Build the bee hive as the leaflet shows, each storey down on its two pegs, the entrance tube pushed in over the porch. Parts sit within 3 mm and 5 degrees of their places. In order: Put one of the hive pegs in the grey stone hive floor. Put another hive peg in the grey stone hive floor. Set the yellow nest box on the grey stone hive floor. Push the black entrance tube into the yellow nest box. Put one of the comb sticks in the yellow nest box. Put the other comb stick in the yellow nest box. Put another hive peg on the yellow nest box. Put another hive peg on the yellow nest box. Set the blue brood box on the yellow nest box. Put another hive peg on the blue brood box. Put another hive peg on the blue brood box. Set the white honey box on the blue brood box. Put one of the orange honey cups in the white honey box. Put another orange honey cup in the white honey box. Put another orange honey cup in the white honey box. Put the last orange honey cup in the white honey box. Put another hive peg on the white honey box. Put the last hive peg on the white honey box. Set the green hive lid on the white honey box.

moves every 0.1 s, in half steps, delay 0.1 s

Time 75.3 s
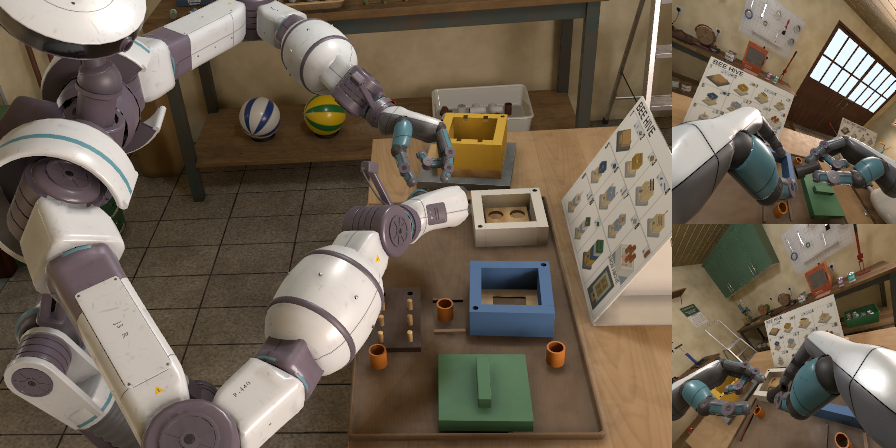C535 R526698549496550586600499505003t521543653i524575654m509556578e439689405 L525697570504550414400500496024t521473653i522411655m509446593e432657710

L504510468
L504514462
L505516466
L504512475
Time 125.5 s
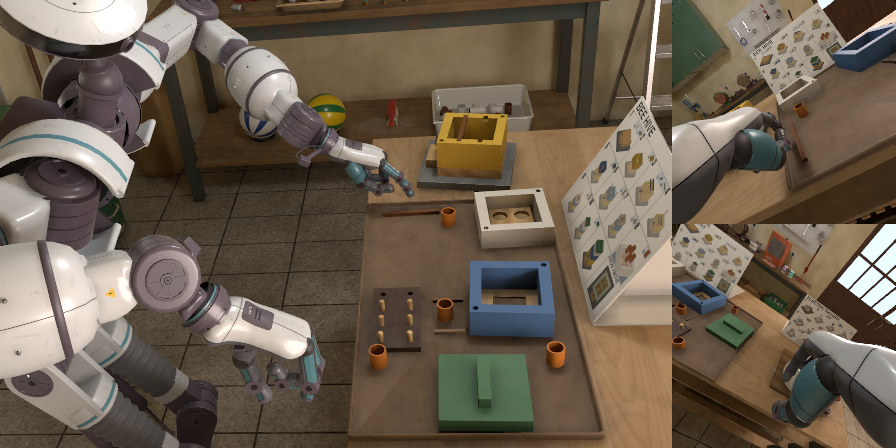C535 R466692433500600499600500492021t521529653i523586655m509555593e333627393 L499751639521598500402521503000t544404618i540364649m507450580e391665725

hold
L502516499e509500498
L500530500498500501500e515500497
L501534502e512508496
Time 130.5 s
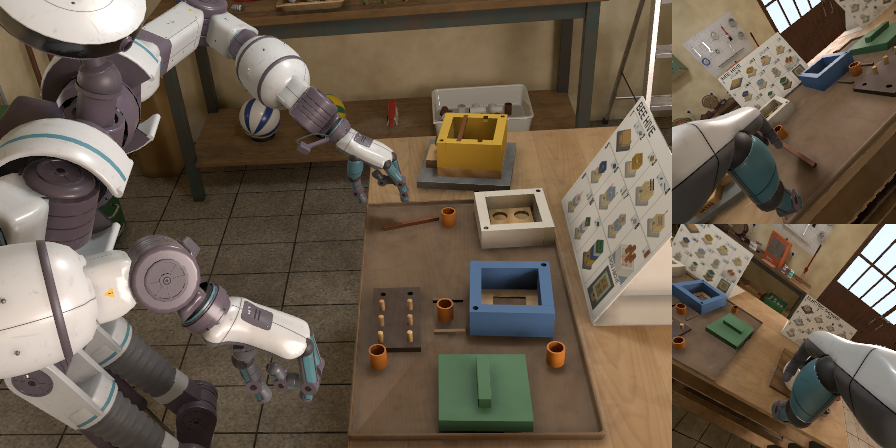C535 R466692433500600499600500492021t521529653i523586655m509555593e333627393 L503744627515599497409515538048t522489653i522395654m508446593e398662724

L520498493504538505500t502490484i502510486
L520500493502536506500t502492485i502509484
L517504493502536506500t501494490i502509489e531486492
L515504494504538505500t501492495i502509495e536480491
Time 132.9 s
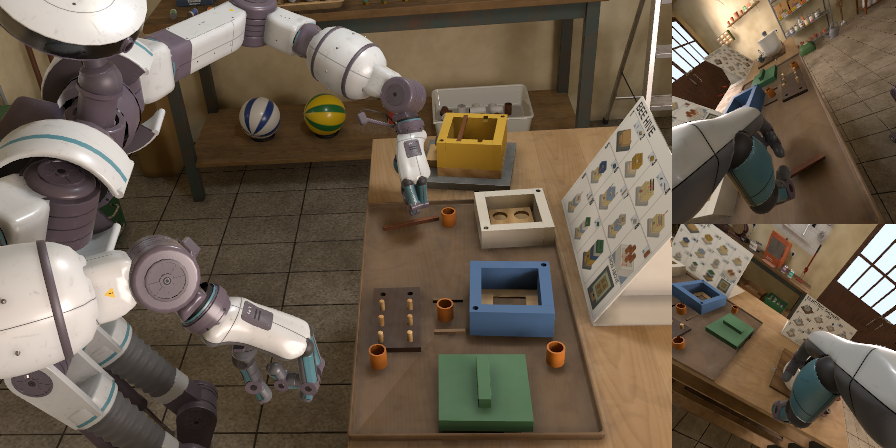C535 R466692433500600499600500492021t521529653i523586655m509555593e333627393 L518748620499600500480500598007t524461634i527422635m508446592e431662711

L499534498m500500501
L499546498
L500546500
L500536500
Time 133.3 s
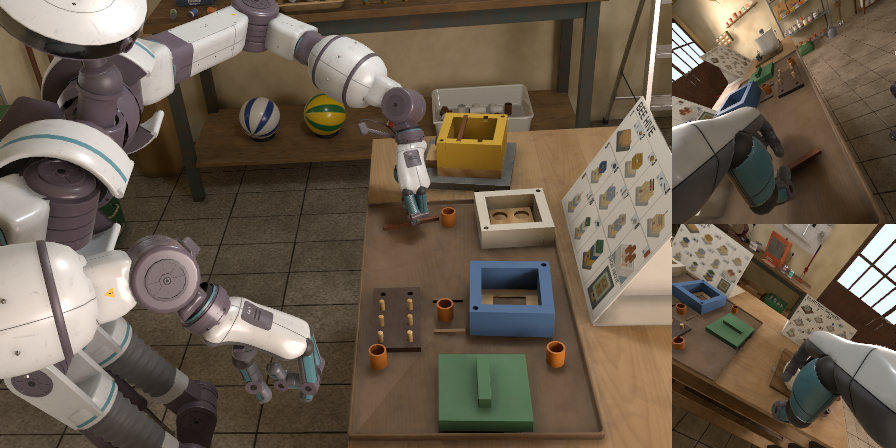C535 R466692433500600499600500492021t521529653i523586655m509555593e333627393 L518757620500600499481500598007t524462633i526422635m508446593e432666710

L500522500500500497500e505502496
L500512500
hold
hold
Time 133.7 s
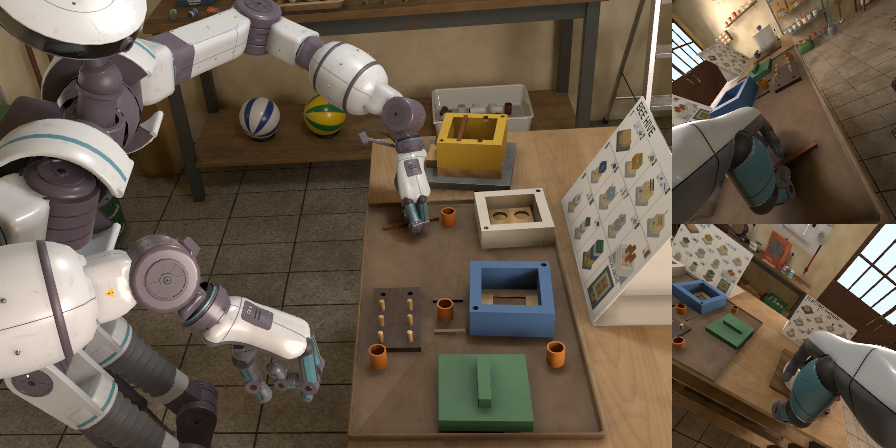C535 R466692433500600499600500492021t521529653i523586655m509555593e333627393 L518760620501600500481501598007t524462633i526422635m508446593e433666710

Lt500499500i500501500
Lt500495500i501504500
hold
Li501504500
Lt500497500i500504500
Li500504500
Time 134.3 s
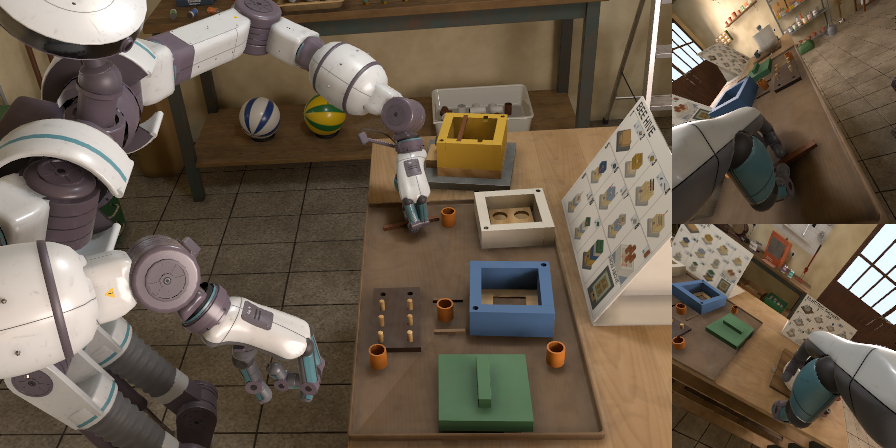C535 R466692433500600499600500492021t521529653i523586655m509555593e333627393 L518760620501600500481501598001t524457633i527426635m508446593e433666710

Lt500497500i500504500
Lt500501500i500501500
Lt500499499i500502499m500500498
Lt501496497i501503498m500501496
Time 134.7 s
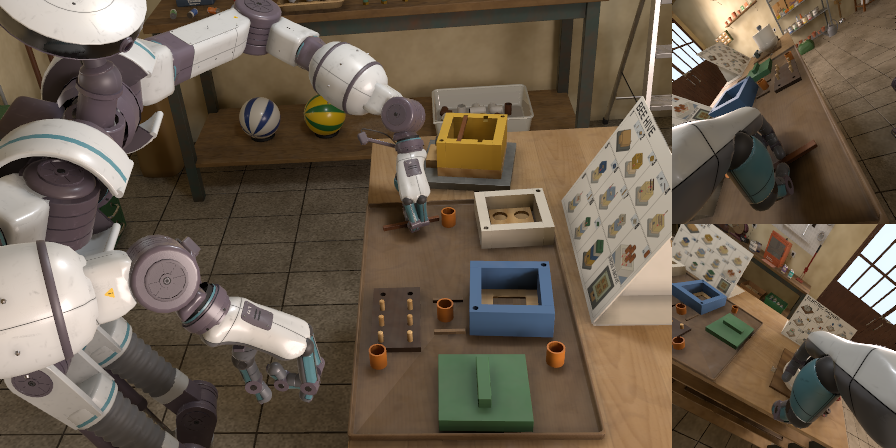C535 R466692433500600499600500492021t521529653i523586655m509555593e333627393 L518760620501600500481501598000t524457634i527429635m508446592e433666710

hold
Lt501495498i501504498m500500496
Lm500500496
Lt500496499m500500496
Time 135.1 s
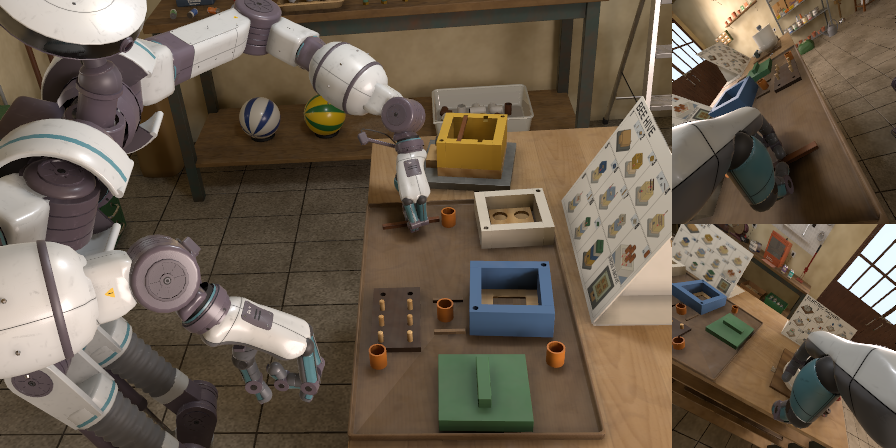C535 R466692433500600499600500492021t521529653i523586655m509555593e333627393 L518761620501600500481501598000t525455632i528429635m508446587e433666710

Lm500500496
Lm500500496
L500486500
L501470502m500500496
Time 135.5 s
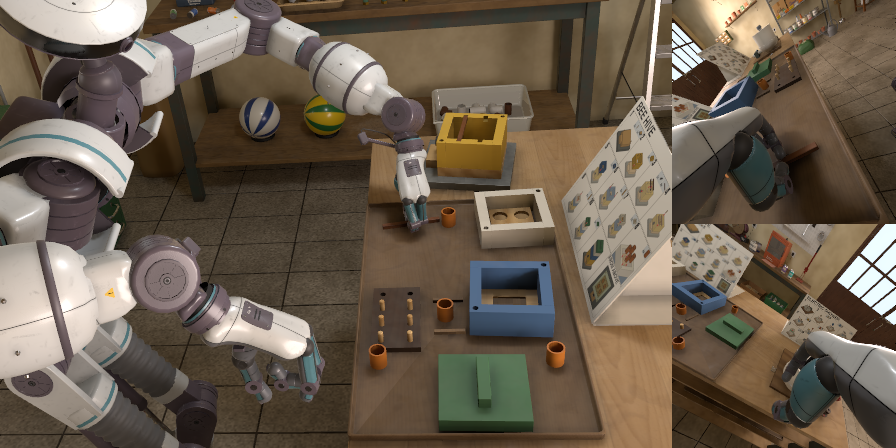C535 R466692433500600499600500492021t521529653i523586655m509555593e333627393 L518760620501600500481500598000t524455633i528429635m508446582e432666710

L506448508500496500500
L513432515500488500500
L524422529500482500500i500505498m500498498e482462513
L536422543500476500500
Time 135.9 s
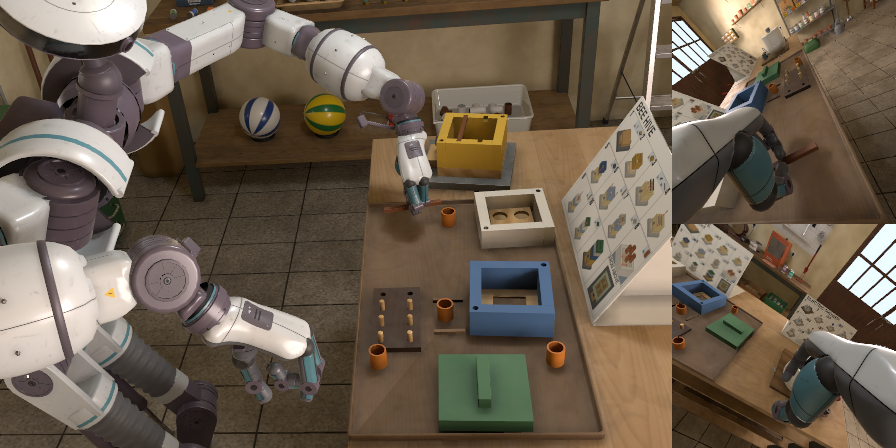C535 R466692433500600500600500492021t521529653i523586655m509555593e333627393 L521746624501600500474501596000t524455633i527429635m508445579e429660712

L545426551500472500500
L547438557500468500500
L547450557500466500500
L545456551500464500500
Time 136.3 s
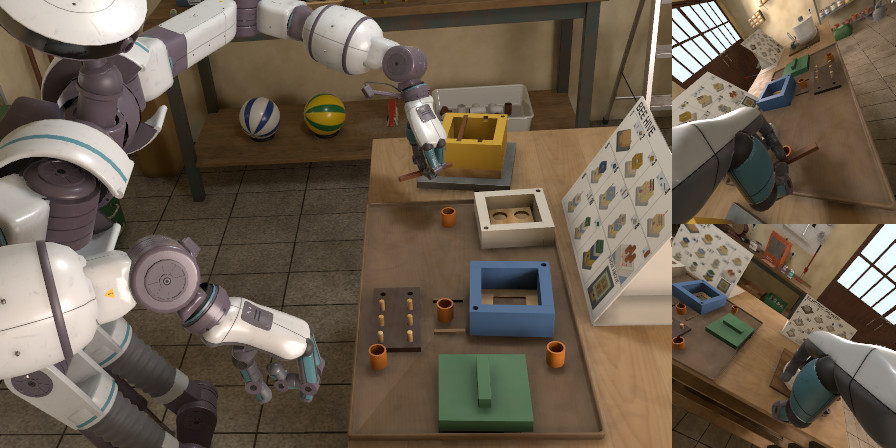C535 R466692433500600500600500492021t521529653i523586655m509555593e333627393 L531732636501600499452501588000t524455633i527429635m508444578e425655715

L541464549502464499500e491478504
L541468549502464499500e492476503
L543472548502464499500
L541476549500464500500
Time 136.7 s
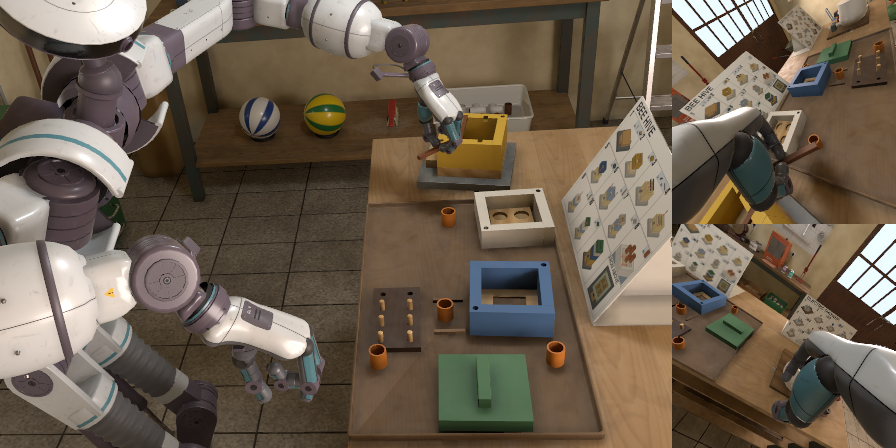C535 R466692433500600499600500492021t521529653i523586655m509555593e333627393 L541724646501600500430500571000t524455633i527429635m508444578e423651715

L543478552500464500500
L549480556502466499500
L554484560502466499500
L558486566502464499500e516484491
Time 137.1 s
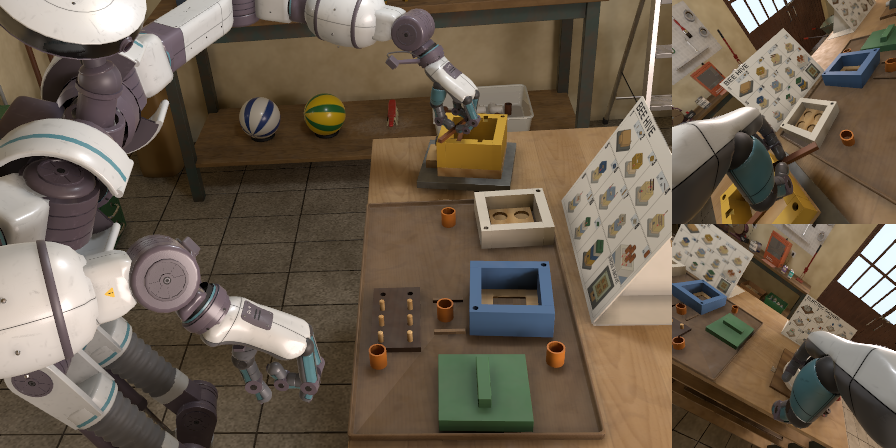C535 R466692433500600499600500492021t521529653i523586655m509555593e333627393 L551720659500600500413500550000t524455633i527430635m508444578e425650715

L562498571502468499500
L566510573503472498500
L555534561502478499500
L539546543502484499500
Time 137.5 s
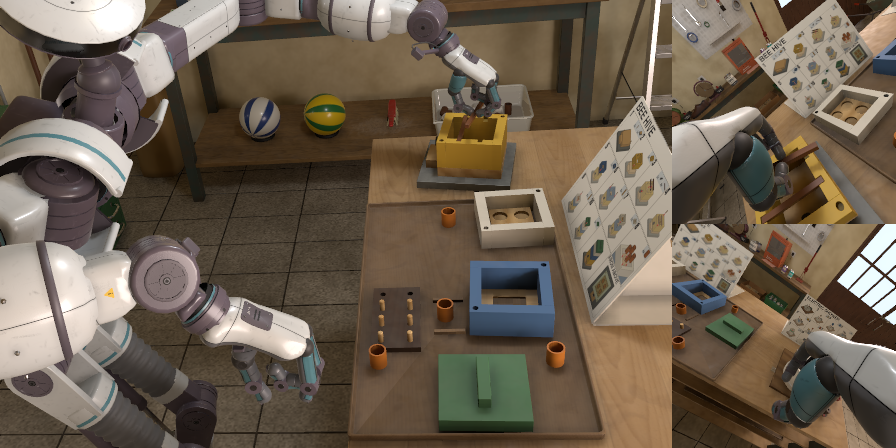C535 R466692433500600499600500492021t521529653i523586655m509555593e333627393 L564722673500600500405500530000t524455633i527430635m508444578e431649711

L521548525503490498500
L508538507e509506496
L500522500502500499500
hold
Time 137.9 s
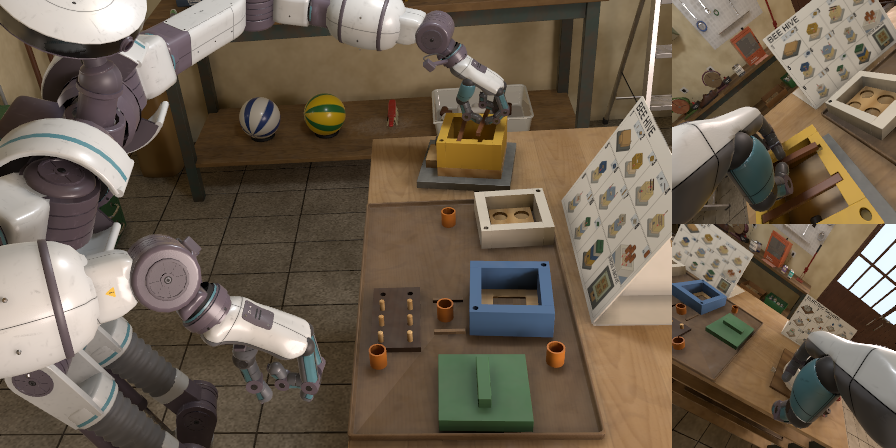C535 R466692433500600499600500492021t521529653i523586655m509555593e333627393 L567730677500600500403500526000t524455633i527430635m508444578e433651710

L500500500
hold
hold
hold
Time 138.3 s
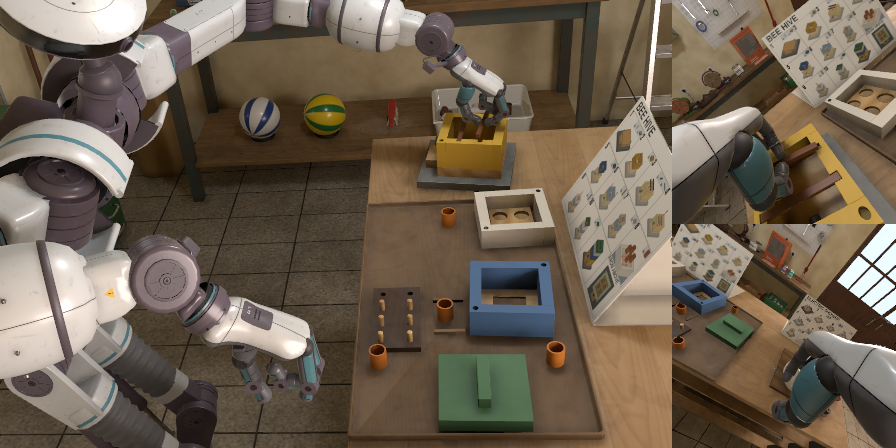C535 R466692433500600499600500492021t521529653i523586655m509555593e333627393 L567730677500600501403500526000t524455633i527430635m508444578e433651710

L499500498499496496500
L498500497498494494500
L497500500498492491500
L499500498497492490500
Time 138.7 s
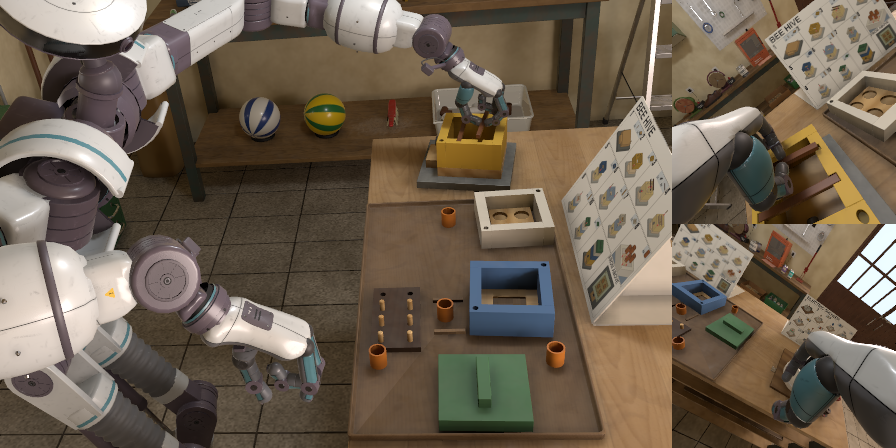C535 R466692433500600500600500492021t521529653i523586655m509555593e333627393 L567730677505600500403504522000t524455633i527430635m508444578e431652711

L499500498496494491500
L499500498497494492500
hold
hold
